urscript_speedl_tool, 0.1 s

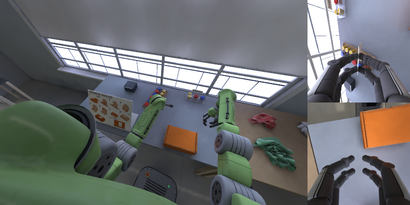R 404 691 347, -8 98 -19, -91 0 42, 18, tips 18 -17 147, 18 16 146, -18 17 146, -18 -17 146. L 68 658 509, 19 79 59, -26 62 -74, 0, tips 19 5 145, 18 -7 145, -18 -8 145, -18 4 145. Base. Camera 1666, 0 78 62, 100 0 0

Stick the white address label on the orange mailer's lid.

speedl(in_tool([0.007, 0.000, -0.002, 0.00, 0.00, 0.00]), a=5) # right
rq_move(218) # right
set_thumb([0.000, 0.000, 0.000]) # right
set_index([0.000, 0.000, 0.000]) # right
set_middle([0.000, 0.000, 0.000]) # right
set_ring([0.000, 0.000, 0.000]) # right
speedl(in_tool([-0.001, 0.002, -0.005, 0.00, 0.00, 0.00]), a=5) # left
rq_move(254) # left
set_thumb([0.000, 0.000, 0.000]) # left
set_index([0.000, 0.000, 0.000]) # left
set_middle([0.000, 0.000, 0.000]) # left
set_ring([0.000, 0.000, 0.000]) # left
set_base([-0.184, 0.001, 0.09])
